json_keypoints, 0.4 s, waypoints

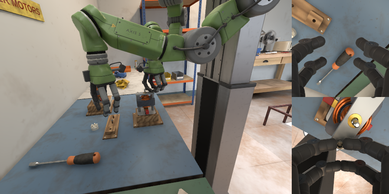R 215 4 960, 0 0 -100, 56 -83 0, 4, tips 18 -10 130, 18 10 130, -18 6 129, -18 -6 129. L 411 174 980, 0 0 -100, -54 84 0, 45, tips 18 30 146, 18 -31 147, -18 -30 146, -18 30 147. Base. Camera 311 593 1174, -8 -93 -37, -99 11 -6
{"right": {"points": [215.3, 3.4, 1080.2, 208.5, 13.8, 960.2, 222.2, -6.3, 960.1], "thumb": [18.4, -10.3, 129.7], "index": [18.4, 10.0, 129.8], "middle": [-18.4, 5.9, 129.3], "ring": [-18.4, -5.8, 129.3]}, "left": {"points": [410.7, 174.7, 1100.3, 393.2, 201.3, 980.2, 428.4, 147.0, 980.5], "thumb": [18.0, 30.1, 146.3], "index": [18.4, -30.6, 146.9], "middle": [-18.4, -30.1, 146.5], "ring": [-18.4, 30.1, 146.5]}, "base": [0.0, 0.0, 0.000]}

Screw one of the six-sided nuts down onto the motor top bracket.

{"right": {"points": [212.7, 19.6, 1078.8, 216.2, 29.4, 958.9, 209.1, 10.7, 958.8], "thumb": [18.4, -0.9, 124.1], "index": [18.4, -3.6, 123.1], "middle": [-18.4, -5.9, 122.1], "ring": [-18.4, 6.0, 122.1]}, "left": {"points": [410.9, 174.7, 1100.3, 393.4, 201.3, 980.2, 428.5, 147.1, 980.4], "thumb": [18.0, 29.3, 146.7], "index": [18.4, -29.9, 146.8], "middle": [-18.4, -29.4, 146.8], "ring": [-18.4, 30.2, 146.5]}, "base": [0.2, 0.0, 0.000]}
